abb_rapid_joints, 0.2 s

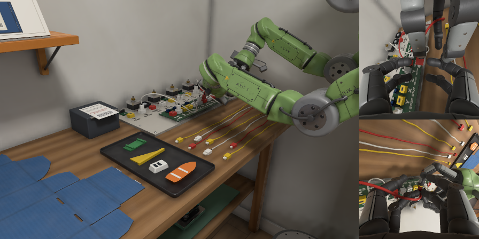R joints -2 -27 72 71 80 -124 -51, 483 -37 112, 17 60 -78, -35 78 52, 38, tips 19 -31 146, 18 23 147, -18 10 144, -18 -6 143. L joints -5 -34 65 74 71 -83 22, 514 -10 90, 43 -72 -54, -86 -15 -48, 27, tips 19 21 131, 18 -22 131, -18 -21 130, -18 21 131. Torso joints 646. Base. Camera -28 831 416, 60 -69 -41, -75 -66 1
T_ROB_R: MoveAbsJ [-1.7,-27.3,72.2,71.0,79.9,-123.7,-50.8], vmax, fine, tool0;
T_ROB_R: g_MoveTo 38.2;
T_ROB_R: Set_thumb [18.8,-31.4,146.5];
T_ROB_R: Set_index [18.4,22.7,146.5];
T_ROB_R: Set_middle [-18.4,10.3,143.7];
T_ROB_R: Set_ring [-18.4,-6.2,142.7];
T_ROB_L: MoveAbsJ [-4.6,-34.2,64.7,73.7,71.0,-83.4,21.7], vmax, fine, tool0;
T_ROB_L: g_MoveTo 26.8;
T_ROB_L: Set_thumb [18.9,21.2,130.9];
T_ROB_L: Set_index [18.4,-21.6,130.5];
T_ROB_L: Set_middle [-18.4,-21.4,130.5];
T_ROB_L: Set_ring [-18.4,21.3,130.6];
Set_torso [645.9];
Set_base [0.0,0.0,0.0];

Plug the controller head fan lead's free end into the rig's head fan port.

T_ROB_R: MoveAbsJ [-1.7,-27.4,72.2,71.0,79.9,-123.8,-50.8], vmax, fine, tool0;
T_ROB_R: g_MoveTo 37.7;
T_ROB_R: Set_index [18.4,22.0,145.8];
T_ROB_R: Set_middle [-18.4,-7.2,134.1];
T_ROB_R: Set_ring [-18.4,11.7,132.0];
T_ROB_L: MoveAbsJ [-1.0,-37.8,67.5,76.4,74.5,-90.6,22.0], vmax, fine, tool0;
T_ROB_L: Set_thumb [18.9,21.1,130.9];
T_ROB_L: Set_index [18.4,-21.5,130.6];
T_ROB_L: Set_middle [-18.4,-21.5,130.4];
T_ROB_L: Set_ring [-18.4,21.4,130.5];
